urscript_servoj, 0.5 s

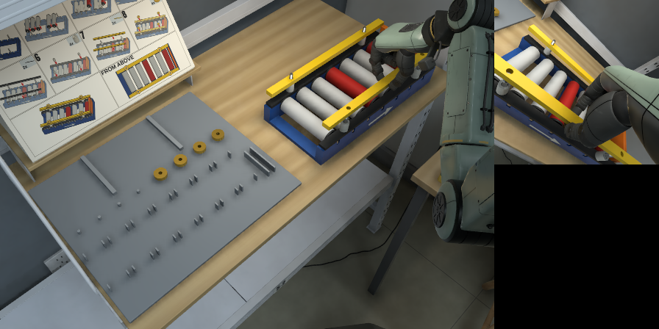R joints 14 5 118 24 -94 -42, 551 -23 128, 4 -8 -100, 82 57 -1, 6, tips 20 40 149, 21 74 150, 8 54 76, -14 51 67. Torso joints 790. Base. Camera -195 378 855, 60 -7 -80, -12 -99 -1
servoj([0.2412, 0.0949, 2.0629, 0.4109, -1.6417, -0.7323])
rq_move(243)
set_thumb([0.020, 0.040, 0.149])
set_index([0.021, 0.074, 0.150])
set_middle([0.008, 0.054, 0.076])
set_ring([-0.014, 0.051, 0.067])
set_torso([0.790])
set_base([0.000, 0.000, 0.0000])

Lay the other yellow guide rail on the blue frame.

servoj([0.2413, 0.0866, 2.0468, 0.4107, -1.6191, -0.7415])
rq_move(255)
set_thumb([0.021, 0.047, 0.147])
set_index([0.022, 0.068, 0.148])
set_middle([0.008, 0.053, 0.076])
set_base([0.000, 0.000, 0.0002])
